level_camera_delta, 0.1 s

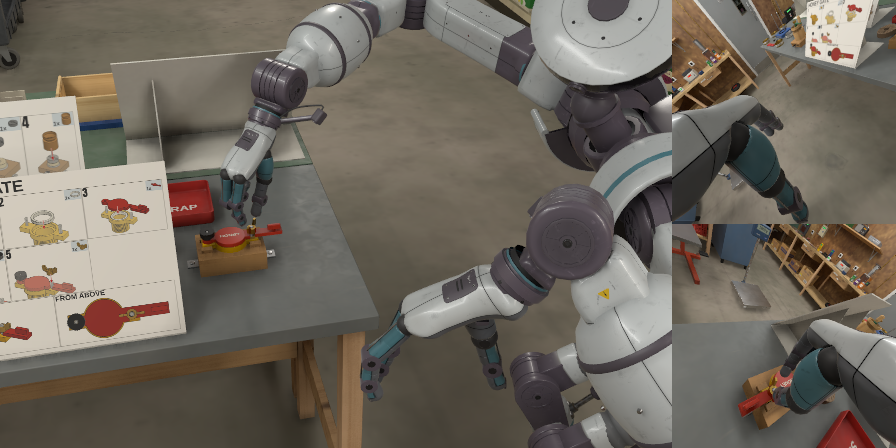R -164 817 1279, -3 100 -3, -61 -4 -79, 8, tips 21 38 153, 23 79 154, 9 54 93. L 120 660 675, 0 100 0, 100 0 1, 119, tips 21 14 152, 30 -130 154, 6 -130 154. Base. Camera 925, 0 55 83, 100 0 0

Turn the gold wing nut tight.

R499501500499468499501t500500500i500500500m500500499 L500500500 B500500500
